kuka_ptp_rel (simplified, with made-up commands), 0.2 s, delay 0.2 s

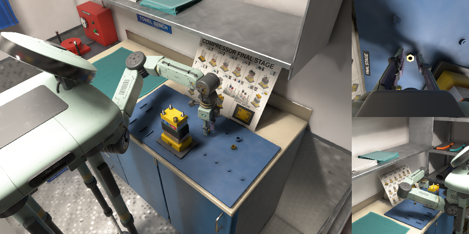R joints -34 107 76 119 -111 -94 -14, 575 -193 36, 0 0 -100, -96 -28 0, 30. Torso joints 617. Base. Camera -50 -705 912, 47 54 -70, 69 -72 -9

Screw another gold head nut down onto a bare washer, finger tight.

PTP_REL {A1 0.03, A2 -0.01, A3 0.03, A4 0.01, A5 0.04, A6 -0.02, A7 0.07}
GRIP(8.8)
